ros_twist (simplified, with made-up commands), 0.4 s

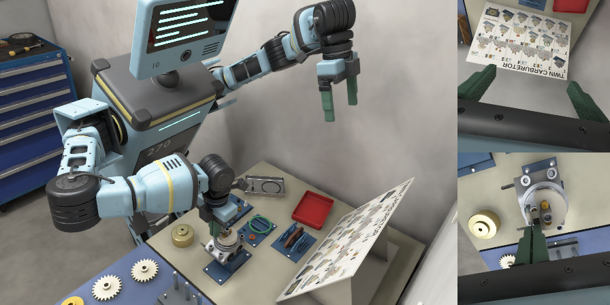R 462 -142 130, -1 0 -100, 100 -1 -1, 1. L 622 125 473, 32 0 -95, 0 100 0, 110. Base. Camera 894 -598 833, -54 62 -57, 74 67 3

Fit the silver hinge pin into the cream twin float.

right_twist: {linear: {x: -0.002, y: 0.003, z: 0.000}, angular: {x: 0.00, y: 0.00, z: 0.00}}
right_gripper: {position: 0.011}
left_twist: {linear: {x: 0.000, y: 0.000, z: 0.000}, angular: {x: 0.00, y: 0.00, z: 0.00}}
left_gripper: {position: 0.110}
cmd_vel: {linear: {x: 0.000, y: 0.000}, angular: {z: 0.000}}
